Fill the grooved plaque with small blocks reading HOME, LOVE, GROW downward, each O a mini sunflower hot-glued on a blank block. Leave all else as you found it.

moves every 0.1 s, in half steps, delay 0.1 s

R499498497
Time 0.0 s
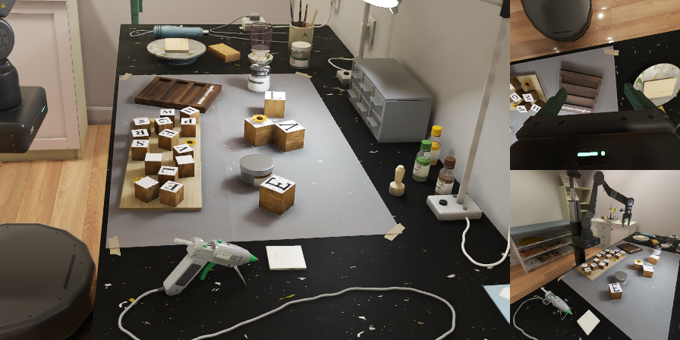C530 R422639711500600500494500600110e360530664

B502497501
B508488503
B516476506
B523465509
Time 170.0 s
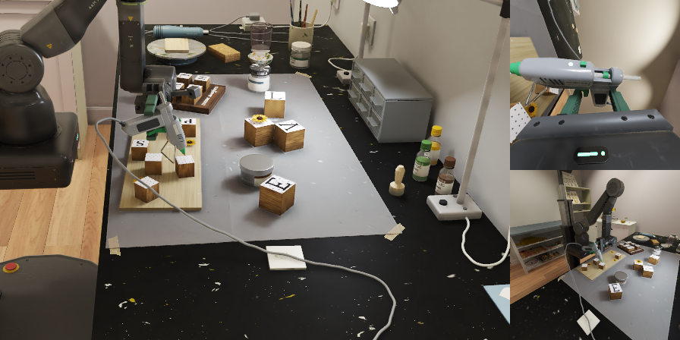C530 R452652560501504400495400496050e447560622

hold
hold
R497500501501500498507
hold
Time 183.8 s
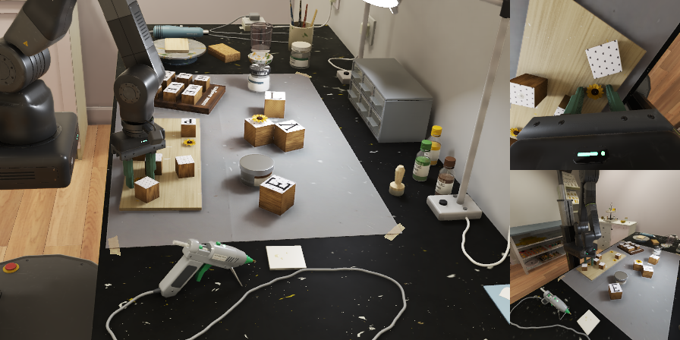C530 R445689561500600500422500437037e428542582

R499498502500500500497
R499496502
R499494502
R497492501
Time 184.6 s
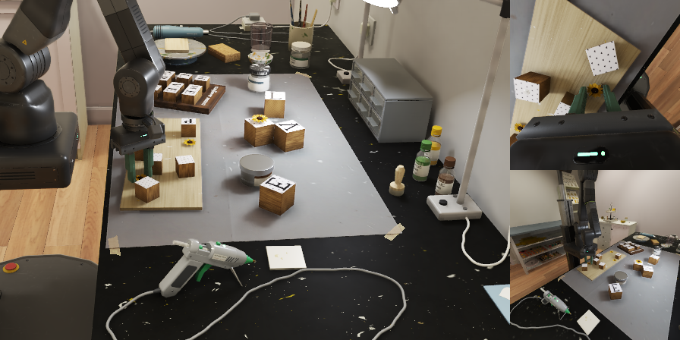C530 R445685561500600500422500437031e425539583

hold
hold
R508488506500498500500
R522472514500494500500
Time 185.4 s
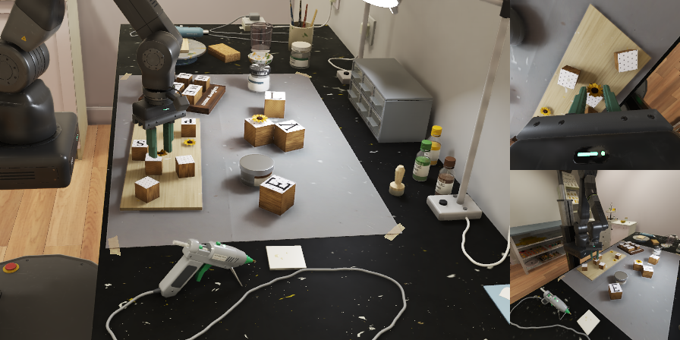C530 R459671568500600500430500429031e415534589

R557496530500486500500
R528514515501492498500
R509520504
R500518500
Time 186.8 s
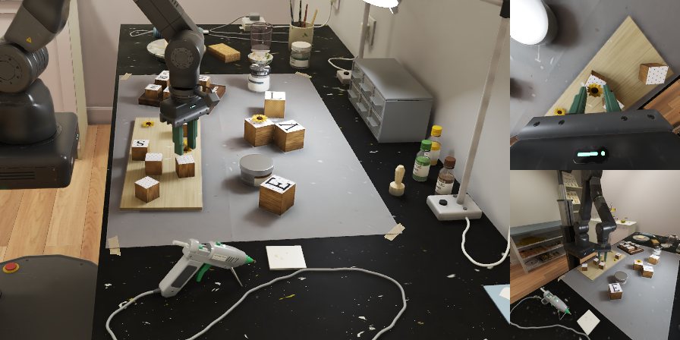C530 R469674574500600500437500422031e423537593

R498520499
R498516499
R500512500500500500511
hold
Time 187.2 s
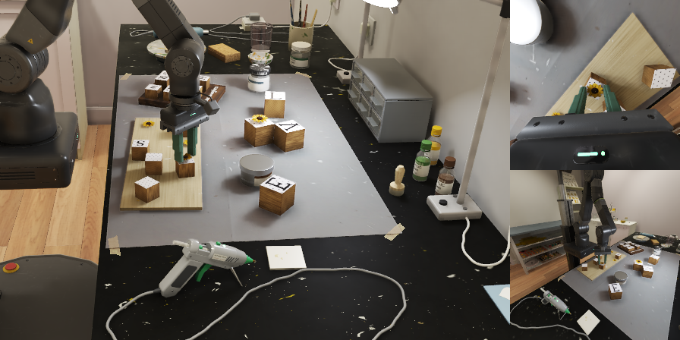C530 R469679573500600500437500422033e426540593

R497502501
hold
hold
hold
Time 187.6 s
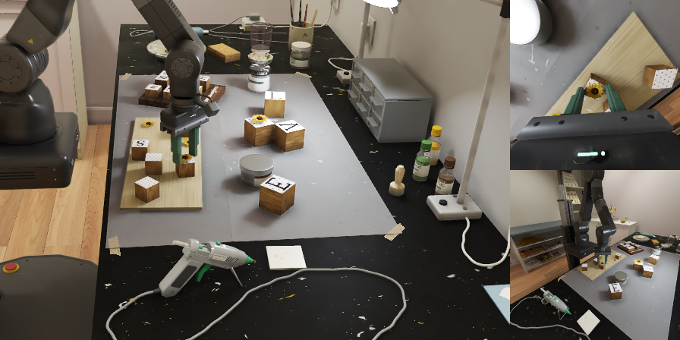C530 R469679574500600500437500422042e427540593

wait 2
R499476502
R499452497497500501524
R500438480492502503500
R504442456483506508500
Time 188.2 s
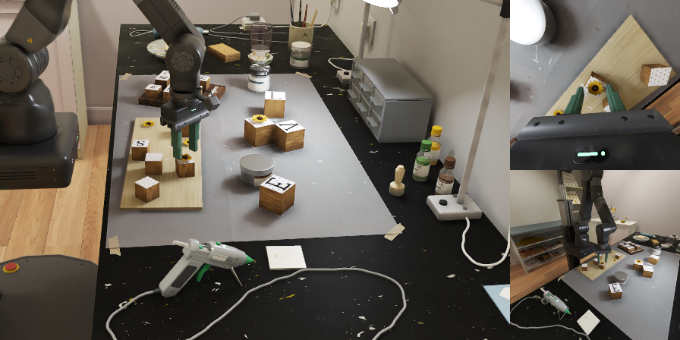C530 R469674573500600499437499422042e423538593

R507464420468508514500
R511488391453510517500
R514500379450510515500
R515500378447510511500
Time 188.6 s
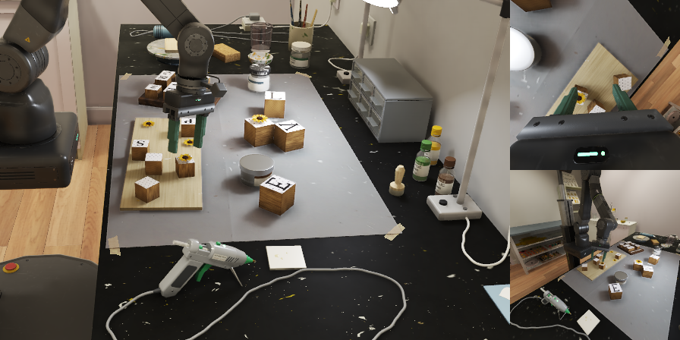C530 R471666557490597478434477428066e423538591

R515498378446508509500
R516496380447504505500
R516496380449498501500
R518496381451496498500
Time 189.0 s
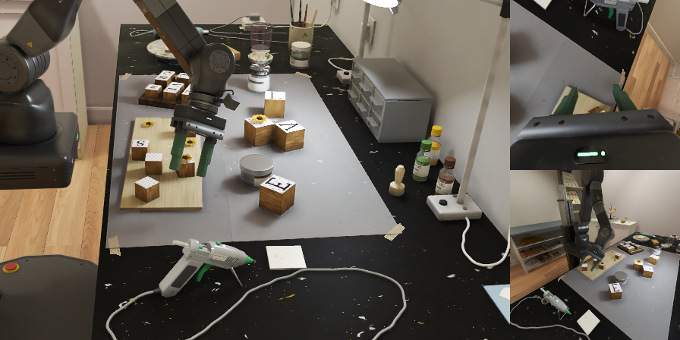C530 R475666531481581444433448447066e434546584

R520496382452492494500
R521496384454488491500
R520500386457484488500
R519510393462482487500
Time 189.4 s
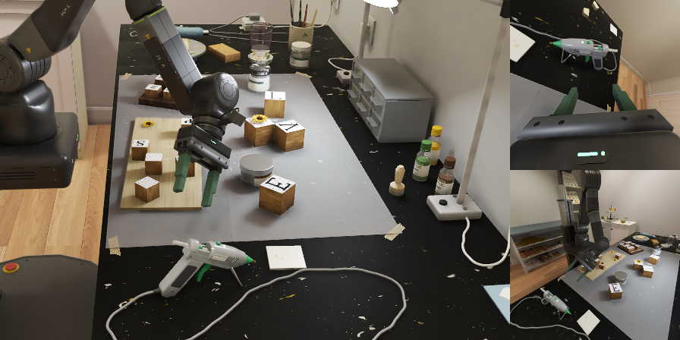C530 R479665505487557419433435465066e442555572

R513532421475486491500
R507552450489492495500
R502552475
R497542488498498499500
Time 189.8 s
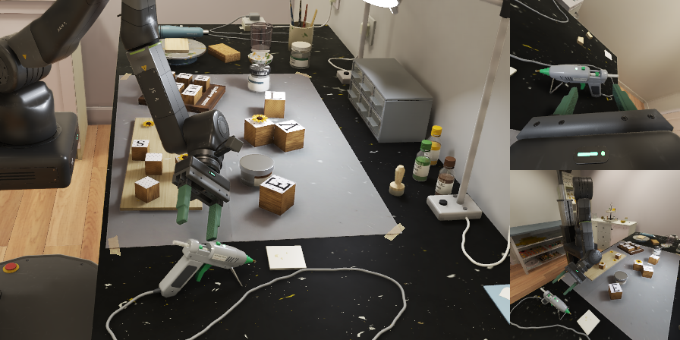C530 R482671487498541409431433472066e446566556

R498524495
R497512497
R497504501
hold
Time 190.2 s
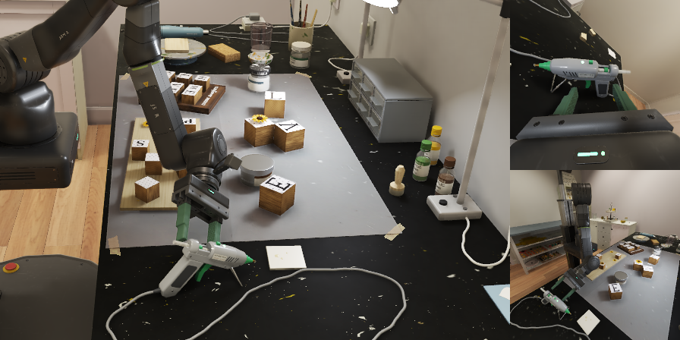C530 R482677485498540408431433472066e449571553

hold
hold
hold
R494504484
R488510468
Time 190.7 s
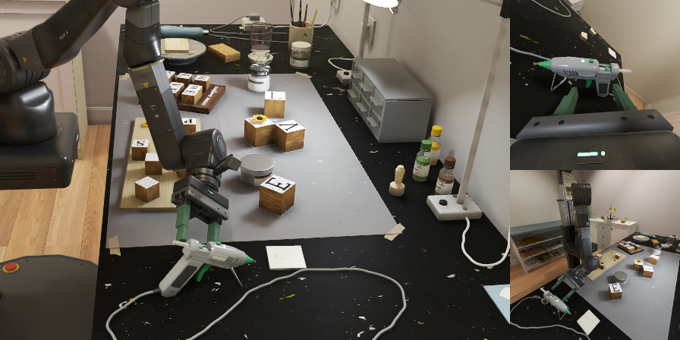C530 R482678485499540408432433472066e449571553

R488514462
R493512466
R496510470
R496510474
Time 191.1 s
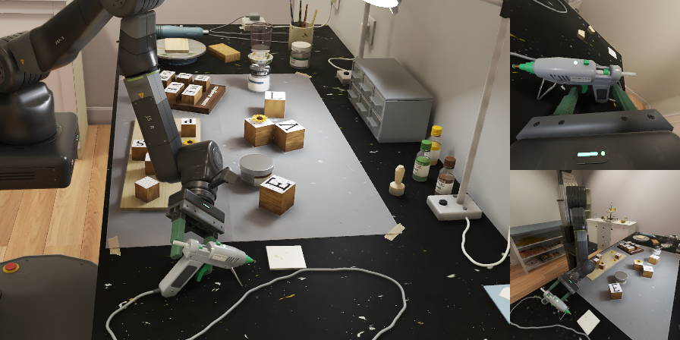C530 R480681477498540408432433472066e448574547

R498506484
hold
hold
R498496504500500500496
hold
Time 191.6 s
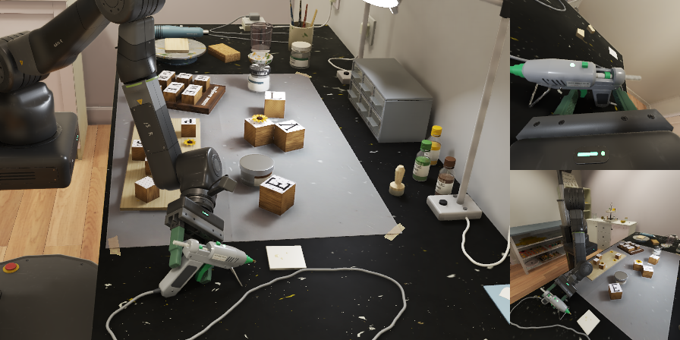C530 R480682473498540409432433472066e447576544

R497498501
hold
hold
R499498502500500500496
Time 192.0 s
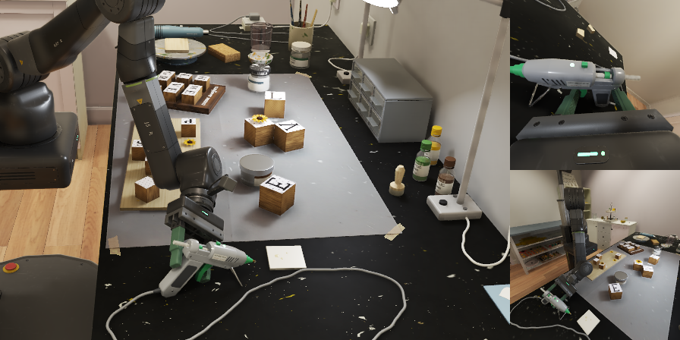C530 R480682474498540409432433472062e447576544

hold
R499498502501500498496
R497498501
R497498501500500500496
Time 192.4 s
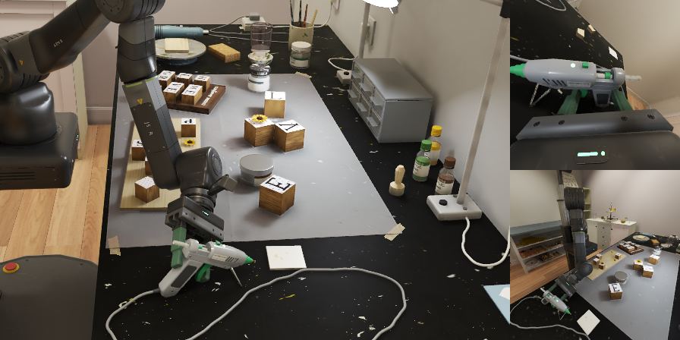C530 R480682474498541409432433471057e447576544

hold
R499498502500500500496
hold
R499498502498500499506
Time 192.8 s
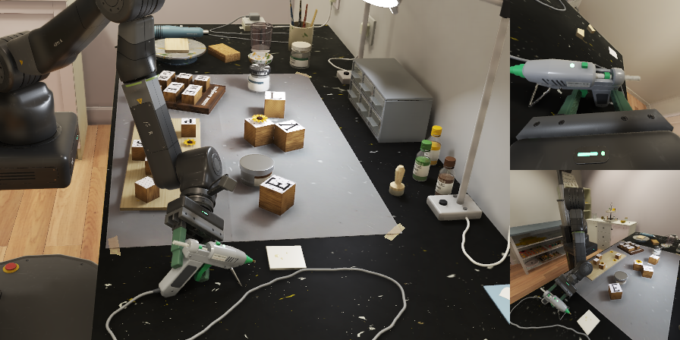C530 R480682474498541409432433471055e447576544

hold
R497500501500500500506
R497496501
R497478501
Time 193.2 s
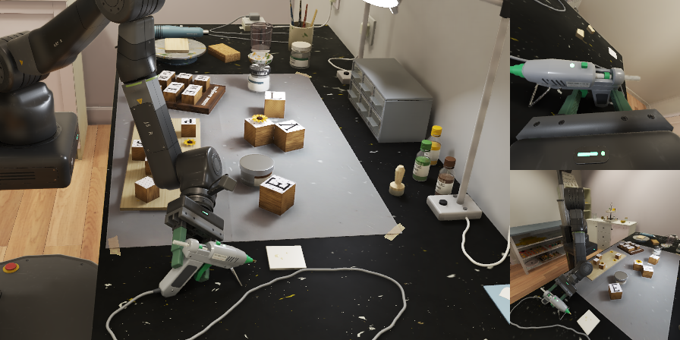C530 R480682474498540408432433472055e447576544

R499452502
R499422502
R496406505
R486412522498502504500
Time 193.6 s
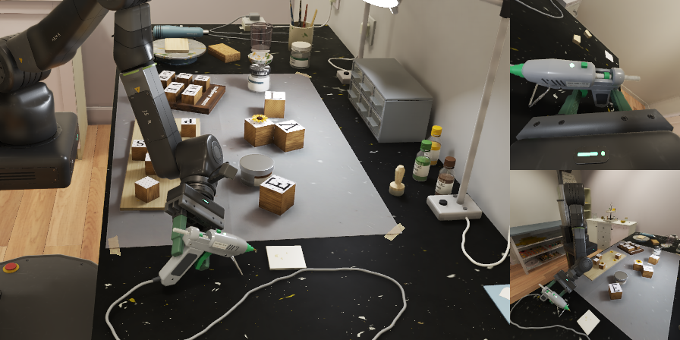C530 R480673474498540409432433471054e443569547

R476430544495502511500
R463452569492504518500
R451470586492506523500
R447478595491506525500
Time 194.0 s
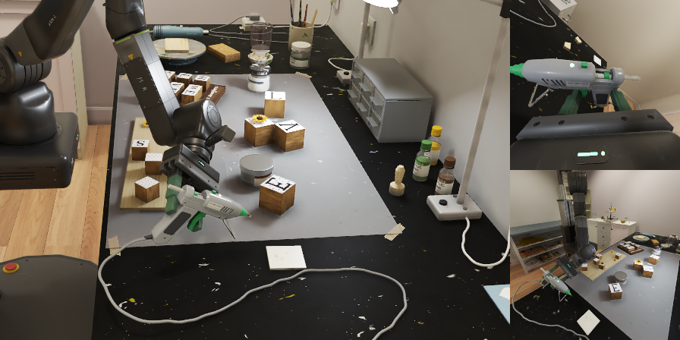C530 R476658482494538408437427474054e438557557

R447480595491506525500
R449480596491506525500
R447478595490506526500
R446480597490506526500
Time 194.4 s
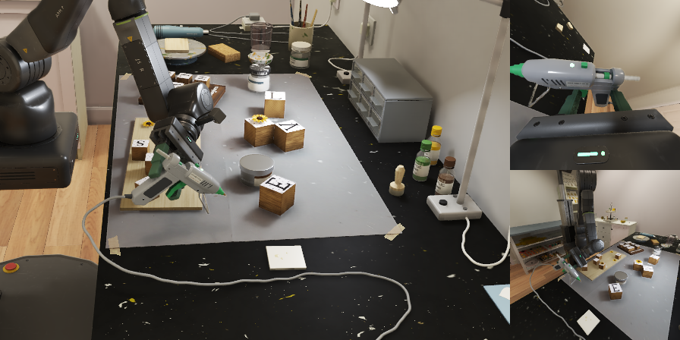C530 R465653503484530406451415481054e440553570

R446478597491506525500
R449478596491508525500
R449478596491508525500
R449480596490506526500
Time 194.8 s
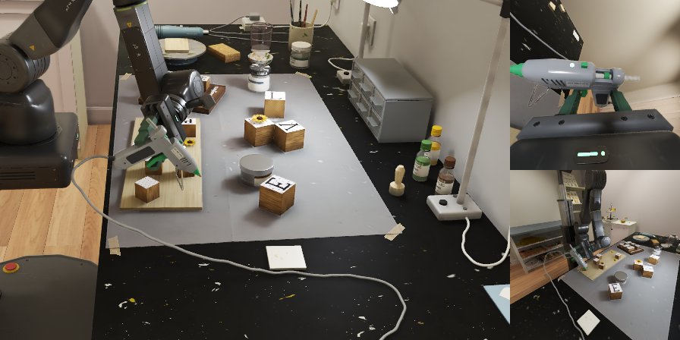C530 R454649523476520405467406488054e441551586

R448480597490506526500
R449482596491506525500
R450486594492506523500
R455494583492506518500
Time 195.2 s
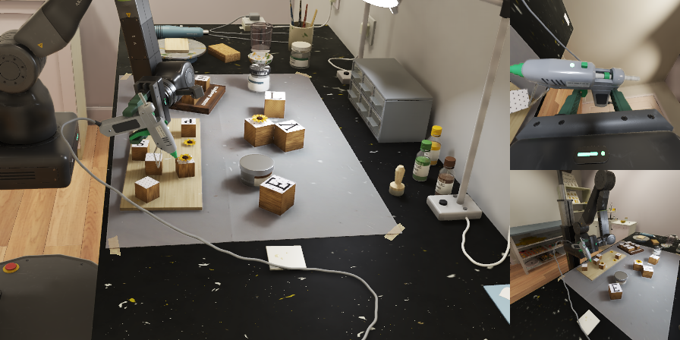C530 R443645544470509405486401495054e442551605

R462504571495504511500
R466512562
R468516558499502502500
R474518548
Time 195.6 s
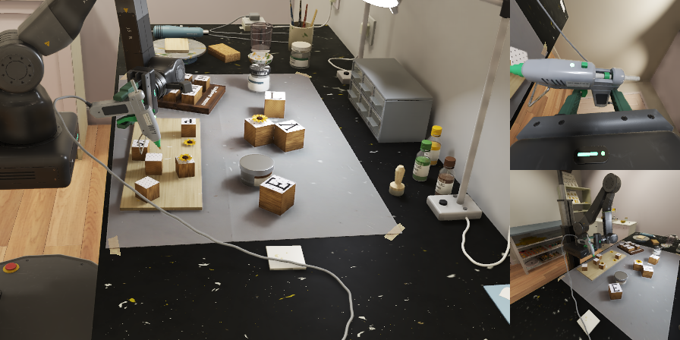C530 R435645560467503406495400499054e441554622

R482516536
R488510521
R493504510
hold
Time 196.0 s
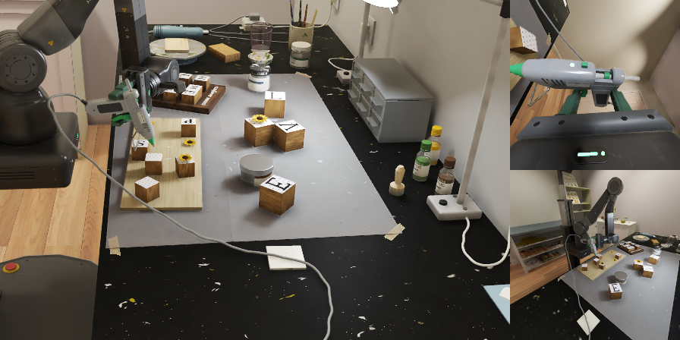C530 R431648569467503406495400499054e440557632

hold
hold
hold
hold
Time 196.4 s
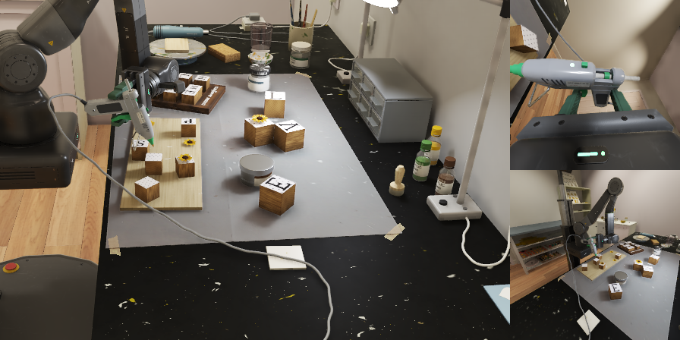C530 R431649569466503406495400499054e440557632

hold
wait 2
R499498497
hold
hold
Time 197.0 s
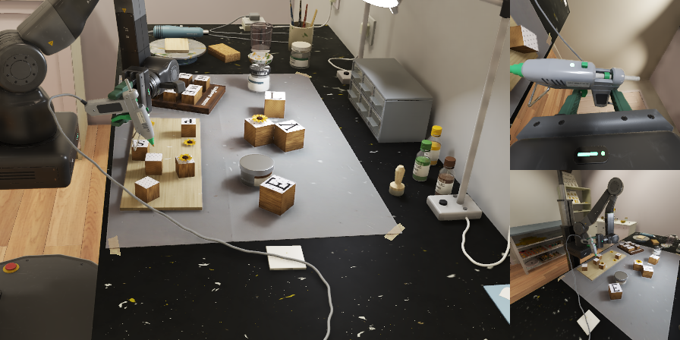C530 R431648569467503406495400499054e440557632

hold
R495512498501500498500
R493524497
R495520498503502499500
R496510498
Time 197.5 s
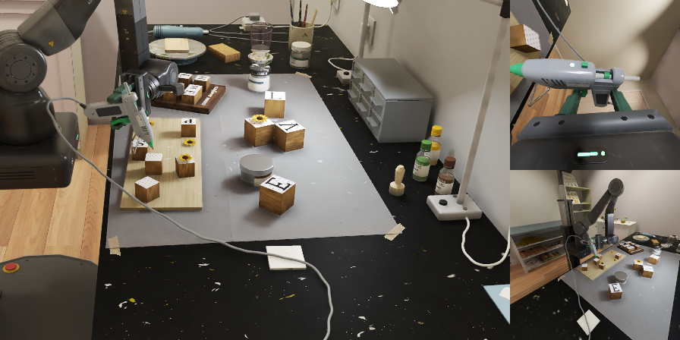C530 R430651568467503406495400499054e442559633

R496502498501500498500
hold
hold
hold
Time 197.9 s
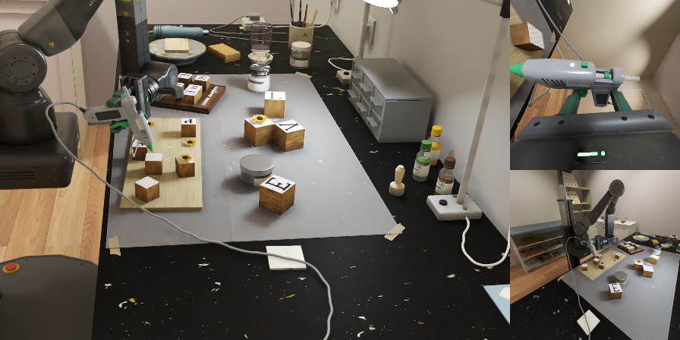C530 R430653568466504406494400497054e442560633

hold
R498500499500500500490
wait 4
R498498499500500500490
R498498499500500500490
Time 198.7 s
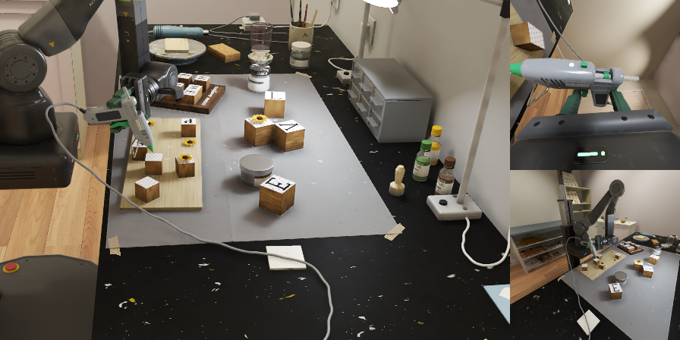C530 R430653568466504406494400497052e442560633

R498498499500500500490
hold
hold
hold
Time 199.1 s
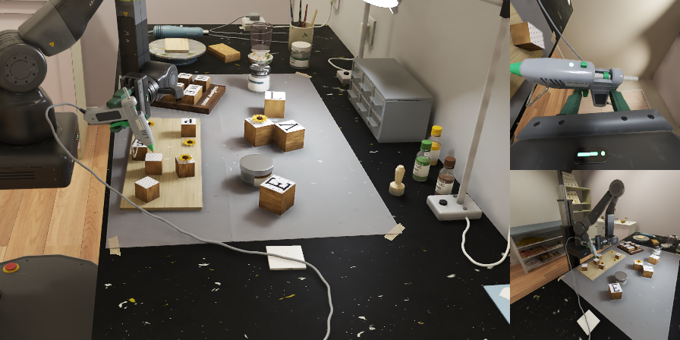C530 R430653568466504406494400497051e442560633

hold
R499498497500500500507
hold
R498500499
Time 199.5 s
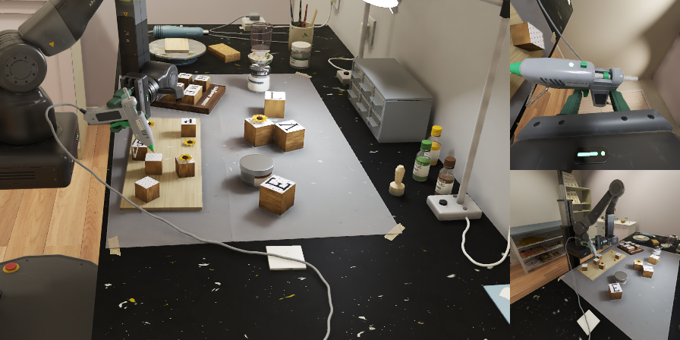C530 R430653568466504406495400497051e442560633

R497500501498500499507
hold
R498498499
R499498497501500498507
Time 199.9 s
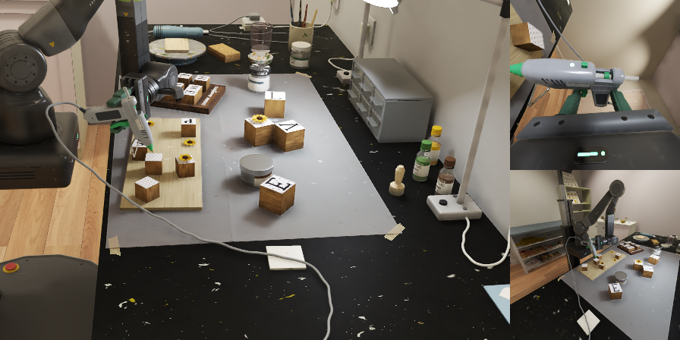C530 R430653568466504406494400498054e442560633

hold
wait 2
R498498499500500500490
hold
hold
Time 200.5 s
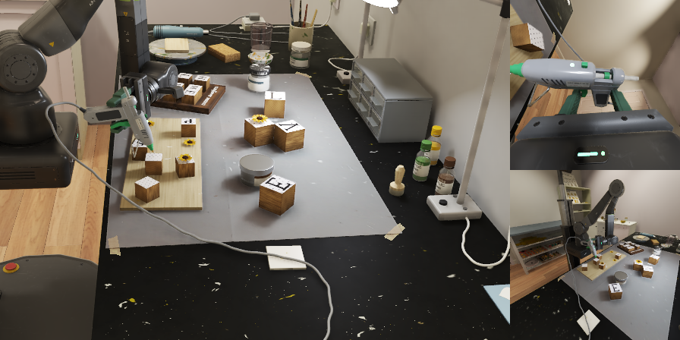C530 R430652568467505406494400497054e442560633

hold
R498500499500500500490
R498500499500500500490
R498500499500500500490
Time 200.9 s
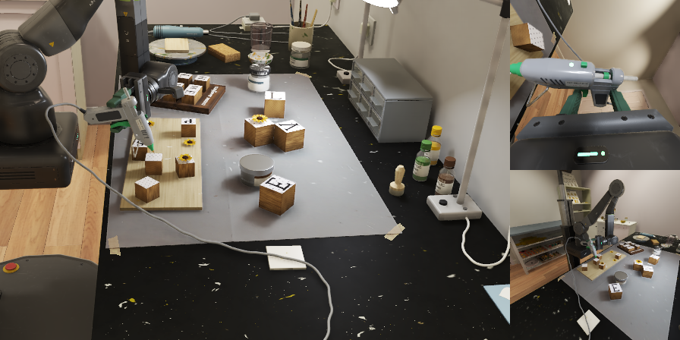C530 R430653568467505406494400497051e442560633

hold
R498498499
hold
hold
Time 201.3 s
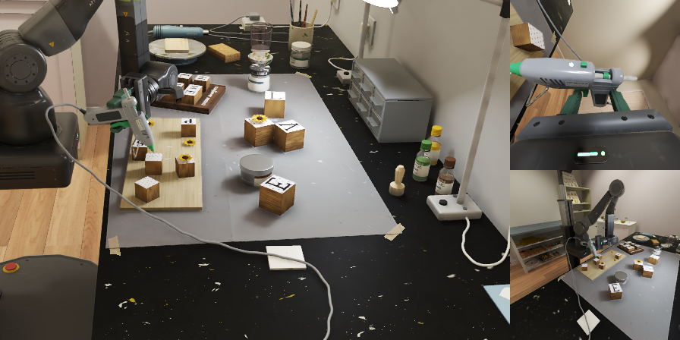C530 R430653568467505406494400497051e442560633

hold
R498498499500500500507
hold
hold
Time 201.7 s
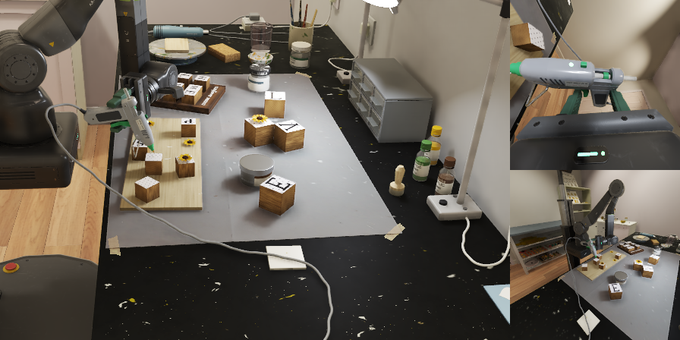C530 R430653568467505406494400497050e442560633

hold
hold
R498500499500502500507
hold
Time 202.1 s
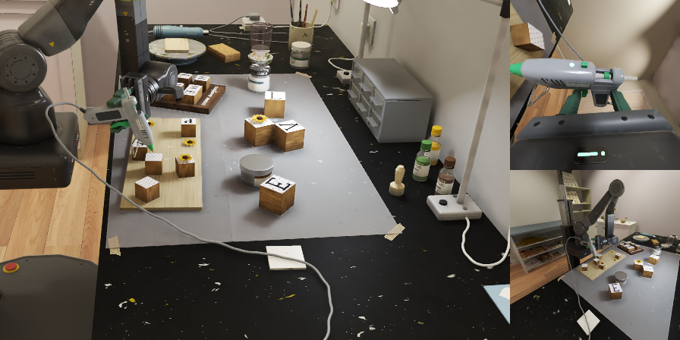C530 R430653568466505406494400497054e442560633

hold
R498498499498500499507
hold
hold
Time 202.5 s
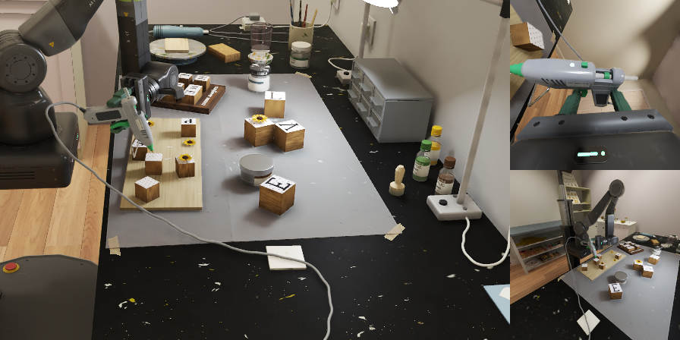C530 R430653568466504406494400498054e442560633

hold
R498498499500500500490
hold
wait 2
R498500499500500500490
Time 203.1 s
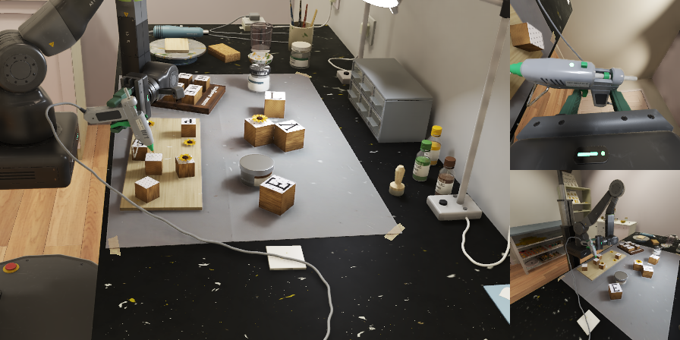C530 R430653568466504406494400498052e442560633

R498500499500500500490
R498498499500500500490
hold
hold
